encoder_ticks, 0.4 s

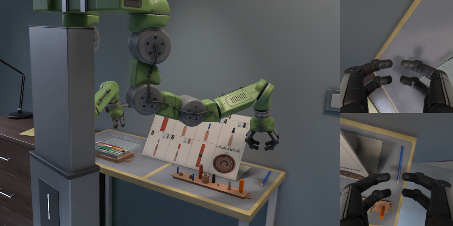R joints 23 -5 65 47 47 -116 81, 564 -366 148, 27 4 -96, 43 -90 8, 21, tips 18 -18 131, 18 19 130, -18 18 131, -18 -18 131. L joints 30 -32 40 100 26 -88 47, 440 407 102, 49 29 -82, -48 -70 -53, 14, tips 18 15 131, 18 -15 130, -18 -16 130, -18 15 130. Torso joints 808. Base. Camera -662 -1015 598, 70 67 -23, 70 -71 4
2314,1994,2792,2584,2583,732,2967,21,18,-18,131,18,19,130,-18,18,131,-18,-18,131,2394,1687,2501,3190,2342,1052,2579,14,18,15,131,18,-15,130,-18,-16,130,-18,15,130,808,0,0,2048

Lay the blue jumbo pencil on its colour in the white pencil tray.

2305,2165,2612,2422,2473,797,3011,21,18,-18,131,18,19,131,-18,18,131,-18,-19,131,2394,1683,2507,3187,2341,1053,2579,14,18,15,131,18,-14,130,-18,-15,130,-18,15,130,807,0,0,2048
